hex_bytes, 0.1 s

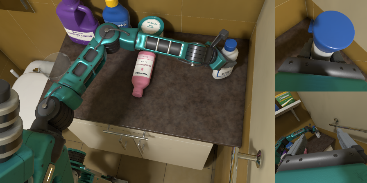R -70 662 9, 70 7 71, 68 24 -69, 94. L 227 930 578, 64 70 30, 42 1 -91, 50. Camera 1045, -11 89 44, 99 13 0

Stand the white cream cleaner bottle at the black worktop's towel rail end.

8008008008008008000008008018008008008000AF
